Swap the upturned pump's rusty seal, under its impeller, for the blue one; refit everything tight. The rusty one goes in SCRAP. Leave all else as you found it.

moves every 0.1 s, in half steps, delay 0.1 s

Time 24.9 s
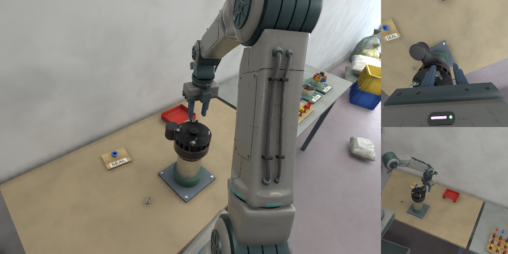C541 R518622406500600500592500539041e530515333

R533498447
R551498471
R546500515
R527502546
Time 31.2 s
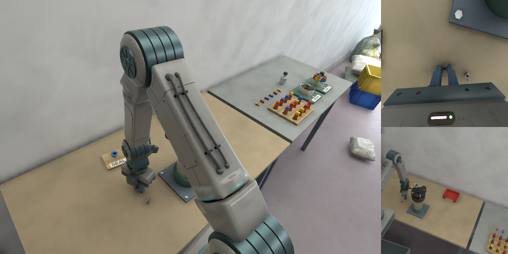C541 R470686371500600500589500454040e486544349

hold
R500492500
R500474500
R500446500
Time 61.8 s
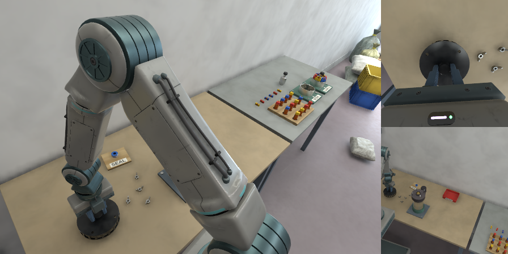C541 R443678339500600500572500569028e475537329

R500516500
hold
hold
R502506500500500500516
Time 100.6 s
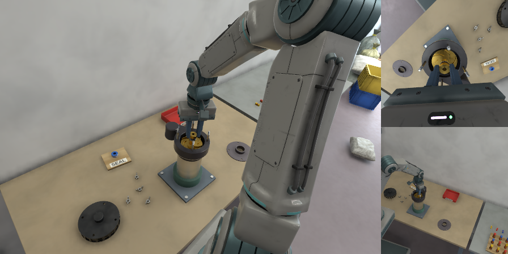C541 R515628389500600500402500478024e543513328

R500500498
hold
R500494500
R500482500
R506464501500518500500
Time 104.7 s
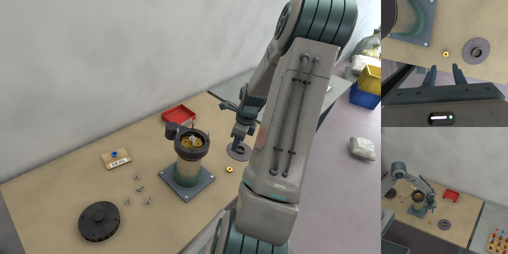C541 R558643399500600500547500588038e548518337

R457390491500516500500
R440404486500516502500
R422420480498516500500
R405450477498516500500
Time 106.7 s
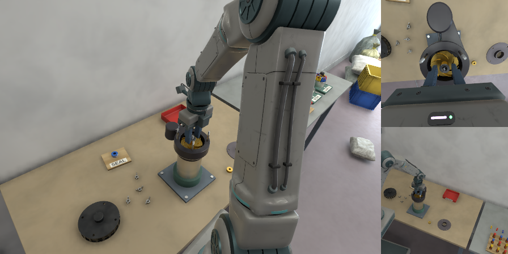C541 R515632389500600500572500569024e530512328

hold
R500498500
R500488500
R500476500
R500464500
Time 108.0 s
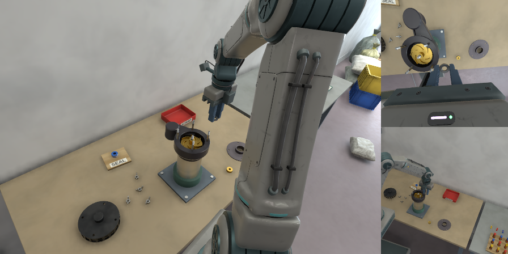C541 R538618403500600500572500569024e537512328

R574578546
R560596539
R545606529
R533612521
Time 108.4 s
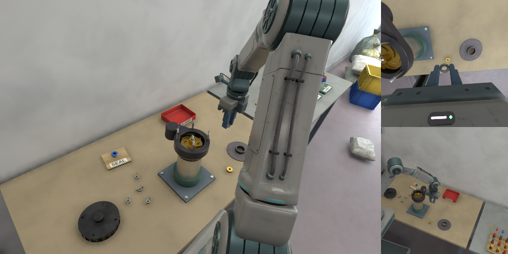C541 R551636410500600500572500569024e544522343

R525616515
R520618512
R514618509
R511618506
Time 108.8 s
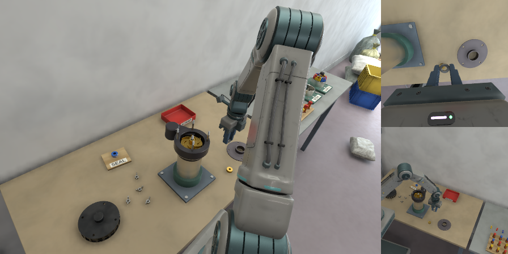C541 R555660413500600500572500569024e548534357

R507616504
R504608501
R502590500
R500562500
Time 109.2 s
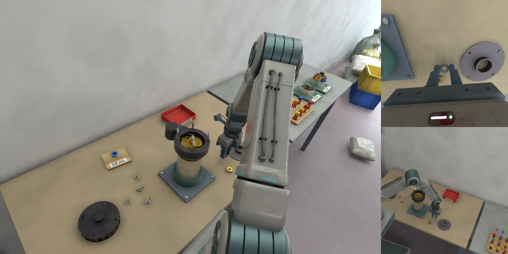C541 R556684414500600500572500569024e550549368

R500534500
R498512500
hold
hold
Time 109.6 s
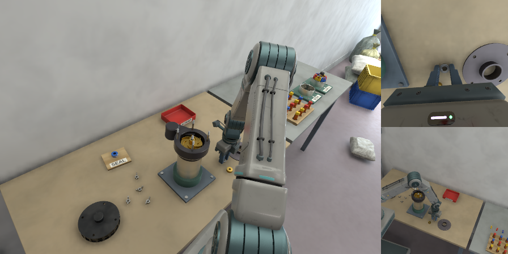C541 R556686414500600500572500569024e550552369

R498504500500500502514
hold
hold
hold
R502498500500500500500
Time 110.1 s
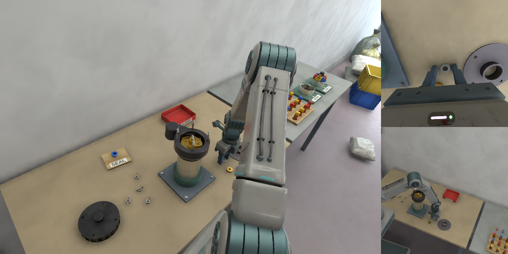C541 R556686414500600500572500569037e550552369

R502480500
R500452500
R498422500
R498402500500500500495
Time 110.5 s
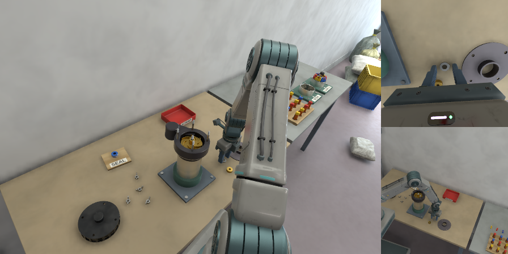C541 R556680414500600500572500569038e550546365

R496390497
R495382495
R491380494
R487382493
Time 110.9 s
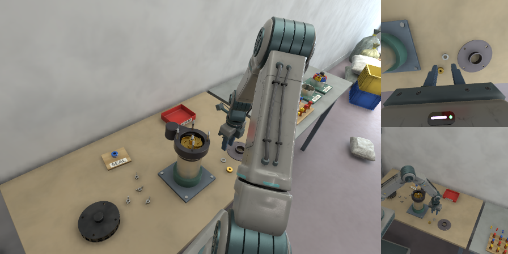C541 R555658413500600500572500569033e548531354

R482384490
R475384485
R466386479
R455396472
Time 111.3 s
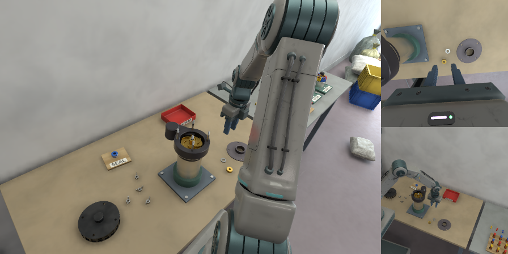C541 R551634411500600500573500569033e543519340

R440412463
R424434454
R409462445
R400486439
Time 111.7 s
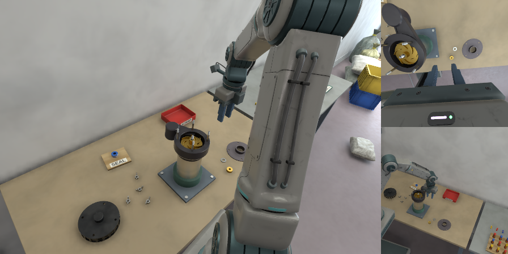C541 R538617403500600501573500569033e537512326

R399502437
R409518443
R433546458
R460566478
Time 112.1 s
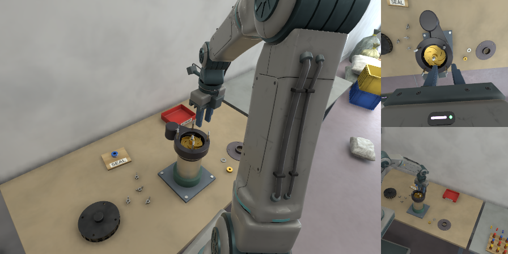C541 R519619391500600501573500569033e531510321

R483570493
R495558497
R500542498
R500528500
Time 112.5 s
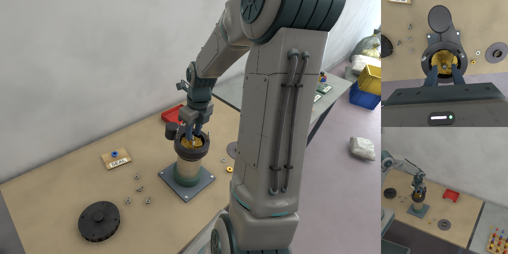C541 R515633389500600500572500569033e530512328

hold
hold
hold
hold
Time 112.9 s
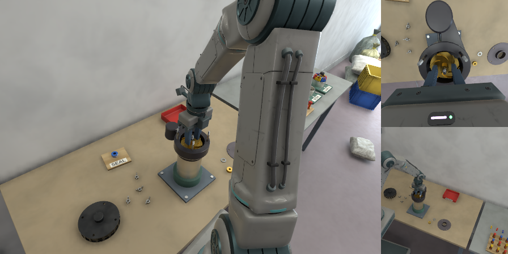C541 R515634389500600500572500569033e530513329

R500500500500500500467
hold
hold
hold
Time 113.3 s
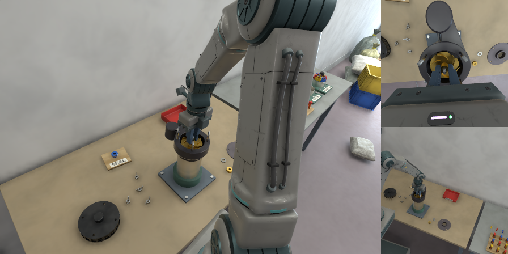C541 R515634389500600500572500569018e530513329

hold
R500492500
R500480500
R500464500
R500452500
R500440500
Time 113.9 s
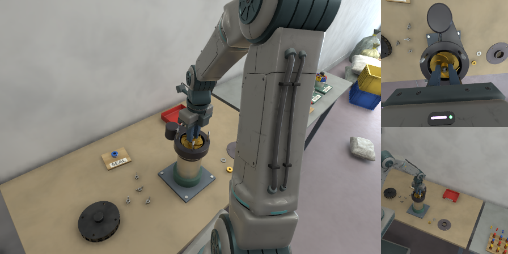C541 R515630389500600500572500569018e530511325

R500430500
R481426494
R456432487
R422458480
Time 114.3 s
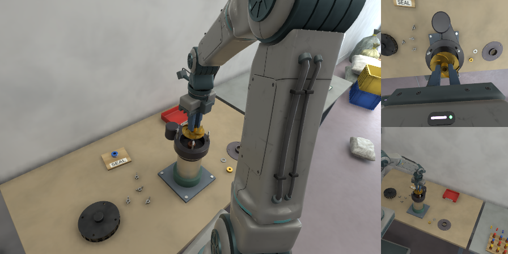C541 R513616389500600500573500569018e530508316

R399484476
R387508473
R385518473
R389528472
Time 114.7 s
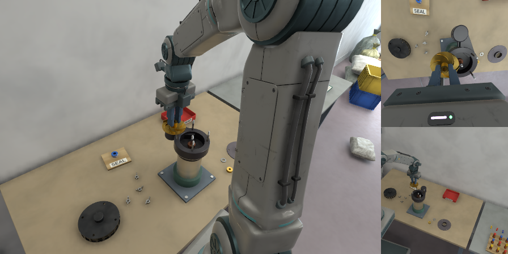C541 R493613384500600500573500569018e525509317

R391538472e464516536
R397550473e460522545
R405562477
R415576479
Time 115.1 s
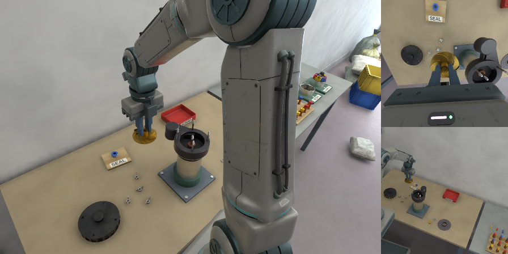C541 R471622379500600500573500569018e516513325

R422586480500500500500
R434596483
R446602485
R458608487
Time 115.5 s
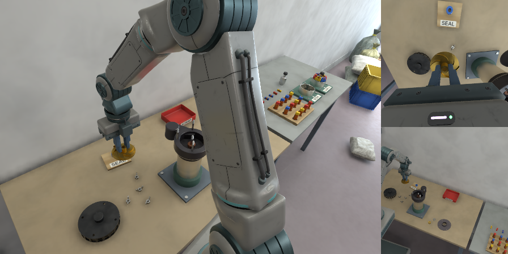C541 R456640375500600500573500569018e503522335

R467610493
R476614495
R482614496
R491608496
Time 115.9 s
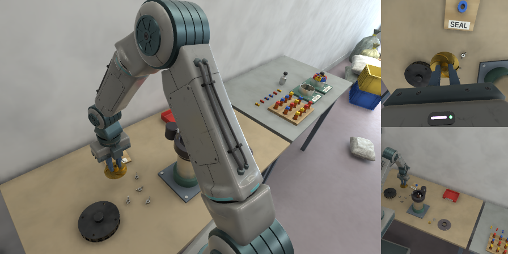C541 R449663373500600500573500569018e490536344

R494598499
R498574500
R500546500
R502520500
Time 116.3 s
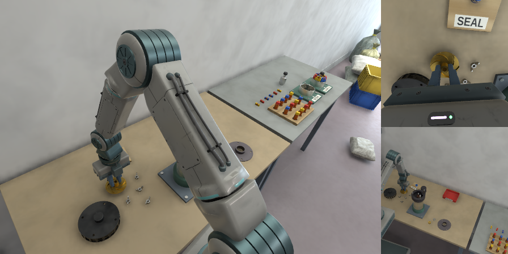C541 R448682373500600500572500569018e483546349

hold
hold
R502504500500500500515
hold
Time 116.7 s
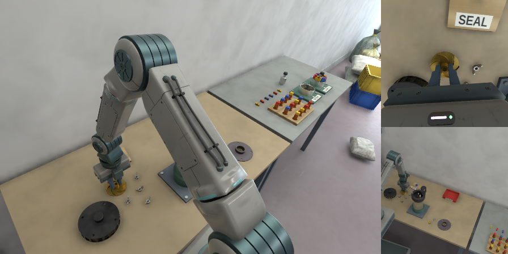C541 R448683373500600500572500569020e483547349

R500502500
hold
R500492498
R500474500
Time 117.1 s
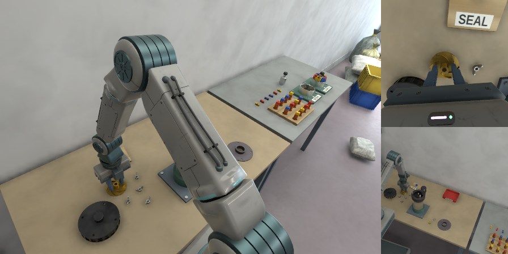C541 R448683373500600500572500569033e483547349

R500450500
R502426500
R506408501500500500506
R512394502
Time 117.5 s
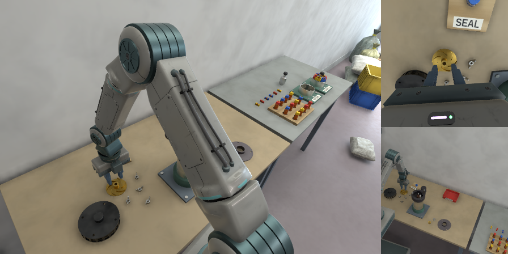C541 R449670373500600500572500569039e488537345

R520388504
R527388506
R535392509
R547396511
